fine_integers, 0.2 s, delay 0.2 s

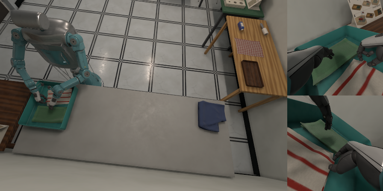R 506 -108 833, -3 20 -98, 99 15 0, 8, tips 15 31 124, 16 65 125, 7 43 73. L 534 11 881, -13 -41 -90, -98 16 7, 0, tips 30 -95 88, 20 -107 120, 4 -106 125. Base. Camera 905 859 2195, -39 2 -92, -9 99 6
50631,-10801,83264,-19477,-22556,-1997,797,1514,3131,12431,1567,6517,12477,670,4339,7259,53416,1100,88108,17943,-20735,3220,0,3043,-9451,8838,2043,-10734,11971,394,-10631,12510,0,0,0

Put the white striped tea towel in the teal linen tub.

50686,-11629,85194,-19230,-22184,-2005,1404,1504,2577,12442,1467,6717,12577,570,4339,7459,53391,1096,88083,17944,-20736,3218,0,1669,1050,12237,2121,-10468,12050,403,-10555,12513,0,4,0
